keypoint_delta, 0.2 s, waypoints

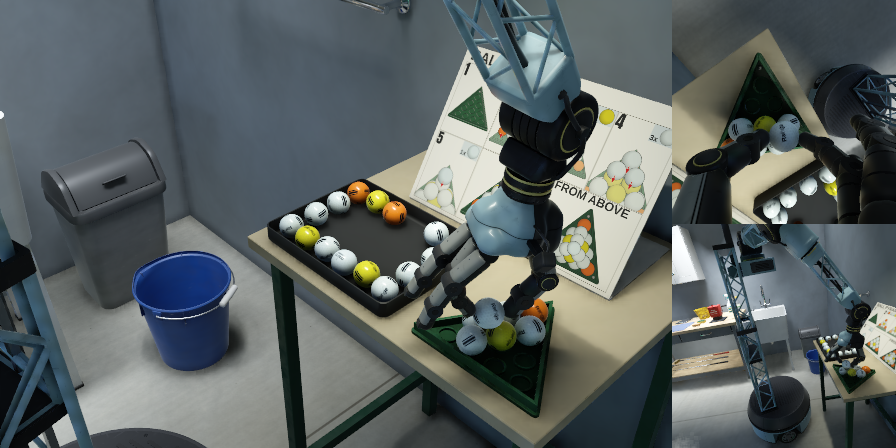R 189 637 744, -15 99 -1, -98 -15 -10, 37, tips 0 -31 176, 30 95 176, 0 29 178, -30 101 174. Camera 736, -2 56 83, 100 3 0

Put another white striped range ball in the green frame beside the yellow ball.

R508505479488498497517503496t500508498i500500500m500489497r500500500
